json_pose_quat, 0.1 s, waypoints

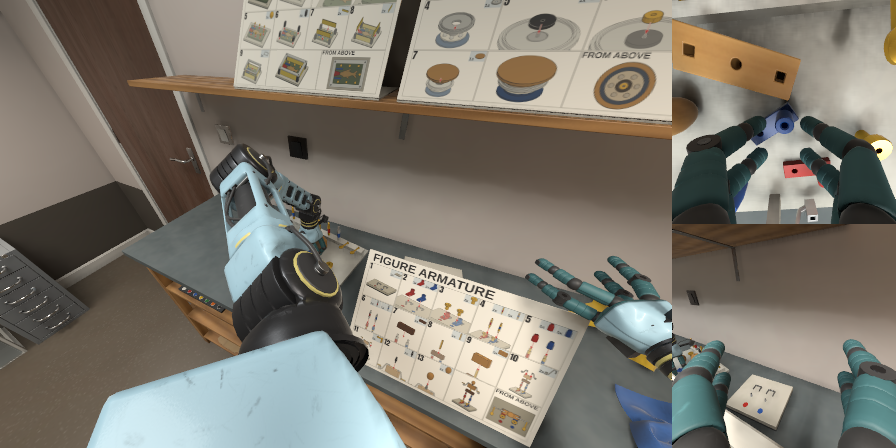R 566 206 337, 26 96 -8, 97 -26 0, 112, tips 19 -66 131, 19 66 131, -19 66 131, -19 -66 131. L 173 688 39, -1 0 -100, 53 -85 0, 32, tips 19 23 131, 19 -25 131, -19 -25 131, -19 25 131. Base. Head 72 38. Camera 79 86 654, 24 75 -62, 95 -30 0
{"right": {"position": [0.566, 0.206, 0.337], "rotation": [0.414, -0.583, -0.446, -0.538], "gripper": 0.112, "thumb": [0.019, -0.066, 0.131], "index": [0.019, 0.066, 0.131], "middle": [-0.019, 0.066, 0.131], "ring": [-0.019, -0.066, 0.131]}, "left": {"position": [0.173, 0.688, 0.039], "rotation": [0.000, -0.961, -0.277, 0.003], "gripper": 0.032, "thumb": [0.019, 0.023, 0.131], "index": [0.019, -0.025, 0.131], "middle": [-0.019, -0.025, 0.131], "ring": [-0.019, 0.025, 0.131]}, "base": [0.000, 0.000, 0.000], "head": [1.264, 0.668]}

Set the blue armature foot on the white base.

{"left": {"position": [0.173, 0.688, 0.037], "rotation": [0.002, -0.959, -0.282, 0.003], "gripper": 0.016, "thumb": [0.019, 0.014, 0.131], "index": [0.019, -0.017, 0.131], "middle": [-0.019, -0.017, 0.131], "ring": [-0.019, 0.017, 0.131]}, "head": [1.258, 0.669]}
